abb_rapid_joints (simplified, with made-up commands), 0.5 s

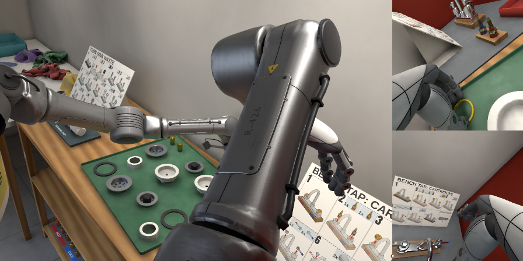R joints 88 54 -47 90 -111 95 -131, 668 -141 489, 0 0 -100, 100 0 0, 104, tips 9 -10 133, 25 112 135, 7 113 135, -11 113 131. L joints 45 34 -16 49 74 -74 -66, 746 364 27, 0 -1 -100, -46 89 -1, 35, tips 14 -25 134, 26 -77 135, 7 -77 136, -11 -44 71. Torso joints 849. Base. Camera 432 -558 843, 14 85 -51, 99 -14 5
T_ROB_R: MoveAbsJ [88.1,54.0,-47.4,89.8,-111.3,94.8,-130.7], v10, fine, tool0;
T_ROB_R: g_MoveTo 103.7;
T_ROB_R: Set_thumb [8.8,-9.9,133.1];
T_ROB_R: Set_index [24.9,112.2,134.9];
T_ROB_R: Set_middle [6.5,112.7,135.3];
T_ROB_R: Set_ring [-11.4,113.1,131.3];
T_ROB_L: MoveAbsJ [45.5,33.6,-16.2,48.8,74.0,-73.8,-65.8], v10, fine, tool0;
T_ROB_L: g_MoveTo 35.3;
T_ROB_L: Set_thumb [14.4,-25.3,134.3];
T_ROB_L: Set_index [26.0,-76.7,135.3];
T_ROB_L: Set_middle [6.8,-77.0,135.5];
T_ROB_L: Set_ring [-10.6,-43.5,70.8];
Set_torso [848.9];
Set_base [0.0,0.0,0.0];

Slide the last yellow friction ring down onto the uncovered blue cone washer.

T_ROB_R: MoveAbsJ [88.1,54.0,-47.4,89.7,-111.4,94.8,-130.7], v10, fine, tool0;
T_ROB_L: MoveAbsJ [45.8,33.2,-16.4,47.4,73.9,-73.2,-66.7], v20, fine, tool0;
T_ROB_L: g_MoveTo 33.5;
T_ROB_L: Set_thumb [14.3,-26.8,134.3];
T_ROB_L: Set_index [26.0,-74.8,135.3];
T_ROB_L: Set_middle [6.9,-74.1,135.7];
T_ROB_L: Set_ring [-10.6,-43.5,71.1];
